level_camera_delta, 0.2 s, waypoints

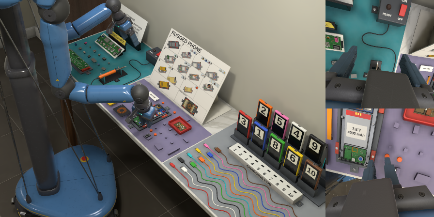R -72 1385 1539, 10 96 26, 86 5 -50, 22. L -167 1267 2048, 32 94 12, 60 -11 -79, 94. Base. Camera 2235, 0 65 76, 100 0 0

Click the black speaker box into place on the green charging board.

R510501488493518503500 L500500500 B500500500
